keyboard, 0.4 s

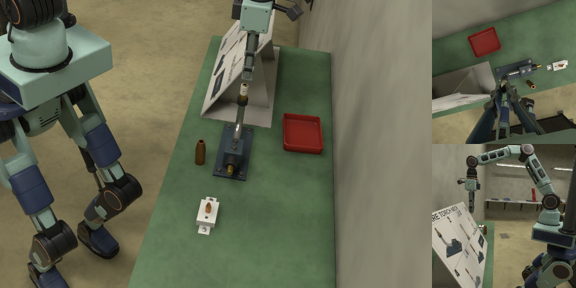R 123 617 927, 0 100 0, -17 0 -99, 11. Base. Camera 828, 5 68 73, 100 -8 0

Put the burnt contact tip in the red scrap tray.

> d71 r7 s16 e8 x11
